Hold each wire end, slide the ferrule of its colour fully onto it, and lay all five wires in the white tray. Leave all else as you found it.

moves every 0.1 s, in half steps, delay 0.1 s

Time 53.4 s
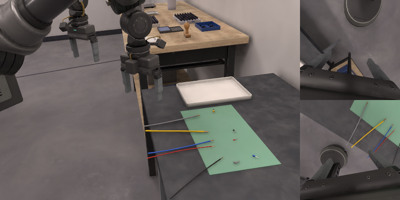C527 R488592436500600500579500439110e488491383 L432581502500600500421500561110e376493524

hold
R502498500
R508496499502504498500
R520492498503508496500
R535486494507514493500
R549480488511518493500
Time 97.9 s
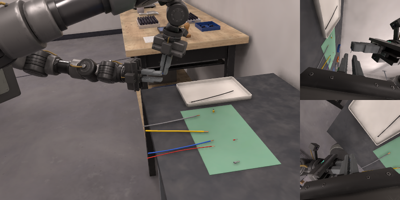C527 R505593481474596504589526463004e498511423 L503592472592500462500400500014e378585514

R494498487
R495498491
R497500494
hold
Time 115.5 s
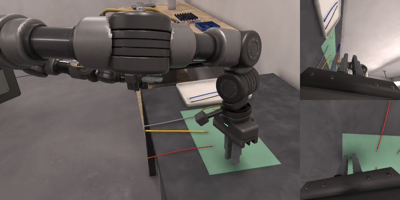C527 R544619388500600500461500592014e494530360 L503592471592500462500400500014e378585514

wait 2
R502506502500506500500
R504512503500510500500
R502514502
R500512502
R500510500
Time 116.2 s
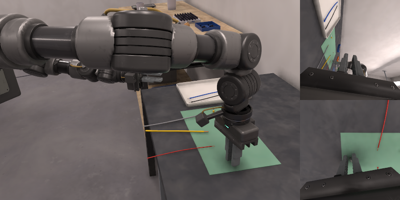C527 R545621388500600500465500594014e495531361 L504592472592500462500400500014e378585514

hold
R498502500
hold
R500500500500500500486
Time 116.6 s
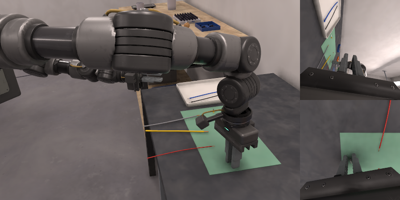C527 R545623388500600500465500594014e495531362 L503592472592500462500400500014e378585514

R500500500
hold
hold
hold
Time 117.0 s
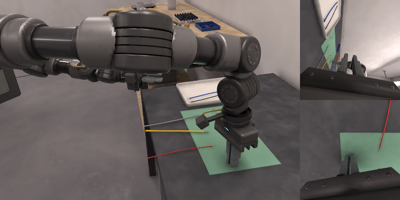C527 R545623388500600500465500594005e495531362 L503592472592500462500400500014e378585514

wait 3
R498490500500504500500
R499480504500508500500
R494466517500518502500
R490458535499528504500
R484458565499544506500
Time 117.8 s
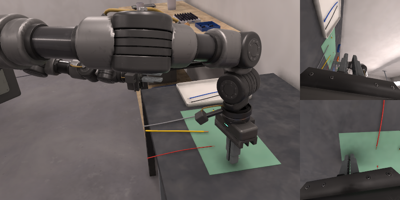C527 R545619389499600501471499596005e494530361 L504592471592500462500400500014e378585514

R479460589499558506500
R475466608497568508500
R472472618497572510500
R471476625497574510500
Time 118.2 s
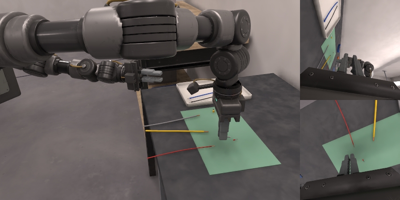C527 R541611406495600500509500600005e498526370 L503592472592500462500400500014e378585514

R469476625495576511500e517474585
R469474625495576511500e514470597
R469472623493576511500e508468598
R469474623491576509500e503474602
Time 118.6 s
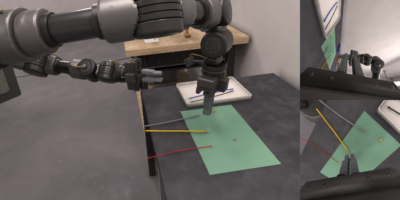C527 R535606431489599502558505581005e502521388 L504592471592500462500400500014e378585513

R471474623491574509500e497478605
R471474623491574511500e491484608
R469474623489576511500e484482613
R460474614487576512500e480484599
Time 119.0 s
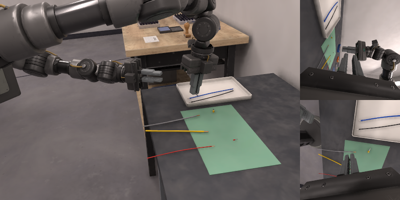C527 R529601453484599502588514546005e501517410 L503592472592500462500400500014e378585513

R446474601485574510500e478482581
R433476577485570510500e485484540
R426476554487562510500e491480511
R429480531491548509500e499482490
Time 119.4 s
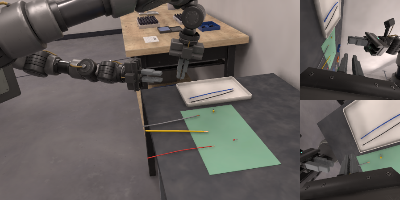C527 R518596477477597503597523488005e497513427 L503592472592500462500400500014e378585513

R441486515495532507500e502486484
R462494503496516502500e504496481
R480498499
L500500500
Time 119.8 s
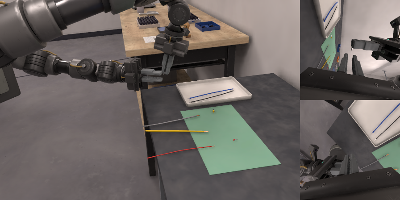C527 R506593482474597504589525463005e497510424 L503592471592500462500400500014e378585513

R498500498500500502500
hold
hold
R500500500
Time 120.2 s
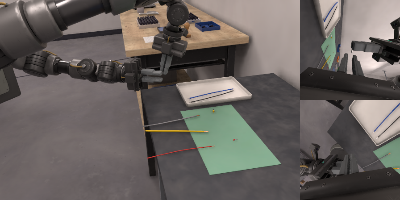C527 R505593481473596504589526463005e497511424 L503592471592500462500400500014e378585514

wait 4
R497500492
R492500487
R492500483
R492498485
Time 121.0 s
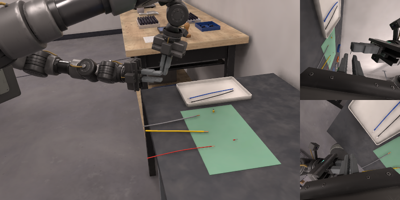C527 R505593480474596504589526463005e498511422 L503592472592500462500400500014e378585514

R495498489
R497500492
hold
hold
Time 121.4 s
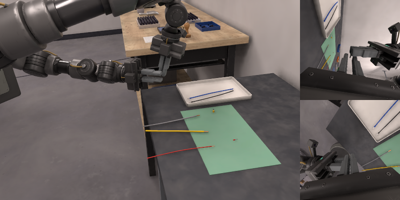C527 R504593478474596504589526463005e499511419 L503592471592500462500400500014e378585514

R498500500 L500500500500500500486
hold
hold
hold
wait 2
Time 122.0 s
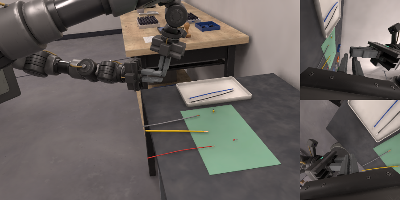C527 R504593477473596504589526463005e499511419 L504592471592500462500400500009e378585513

hold
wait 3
R500500500500500500510
hold
hold
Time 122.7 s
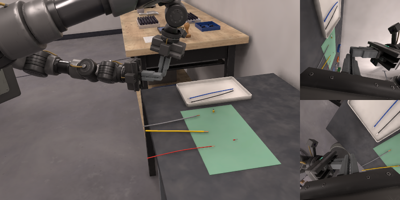C527 R504593477473596504589526463006e499511419 L504592471592500462500400500002e378585513

hold
R502498502
R505498507502498498500
R519498508504490498500
R541498507505476495500
